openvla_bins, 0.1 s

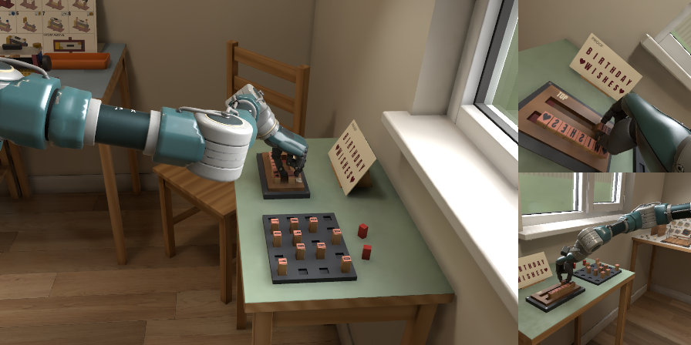R 77 -1 1215, 1 84 55, 100 -5 5, 7, tips 15 31 124, 16 62 125, 6 45 63, -10 43 56, -22 42 51. Base. Camera 687, 3 -85 -53

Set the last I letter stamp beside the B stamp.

128 128 128 128 128 128 24 128 128 128 128 128 128 128 128 128 128 128 128 128 128 128 128 128 128
